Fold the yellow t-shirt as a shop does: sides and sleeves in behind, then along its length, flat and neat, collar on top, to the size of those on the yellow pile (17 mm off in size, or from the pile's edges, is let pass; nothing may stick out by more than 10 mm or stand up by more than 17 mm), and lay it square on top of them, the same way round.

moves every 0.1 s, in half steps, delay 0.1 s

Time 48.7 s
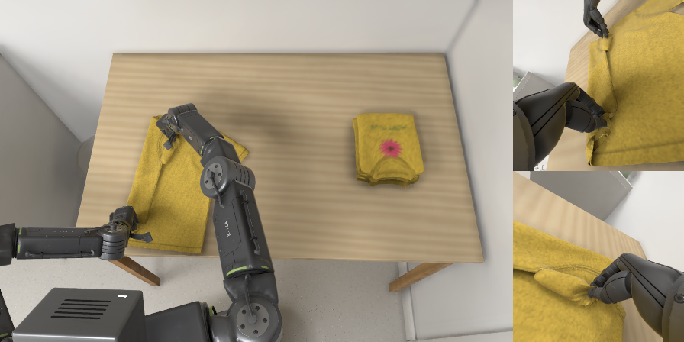C566 R426781403505600497420506560000t515532605i517545606m504541606r490538603l477539592e479708333 L405782333500600500521500402000t510467605i517456606m506455606r489461602l477460591e347700292

hold
R501498496501500501500 L500500497500500500500
R501498496
hold
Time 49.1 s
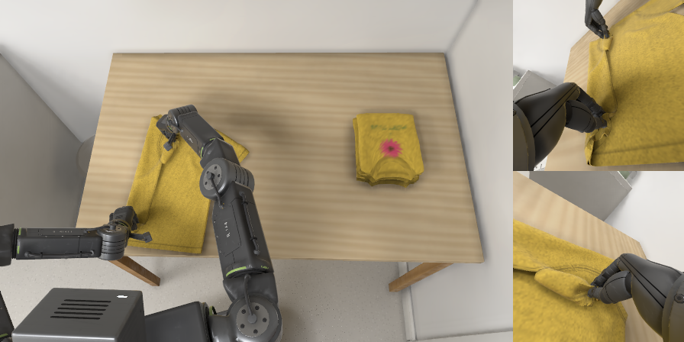C566 R425782403504600497420505560000t515532605i517545606m504541606r490538603l477539592e479708333 L405782333501600500521500402000t510467605i517456606m506455606r489461602l477460591e346700292

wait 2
R503498494t503535481i498478490l499501500 L501498496t507464480i499520490
R506498492t501524488i500488494m500497497r499507501l498505501 L503498492t505476488i500510496m498505496r499494501l498494501
R507498490t498499498i500507500m500510500r499517501l497517502 L504498490t503500498i500493500m498490500r499483501l498484502
R510498490500500503500t497482500i499518500m500523500r499527501l499522501 L503500489t502519500i500482500m498484499r500473501l500476501
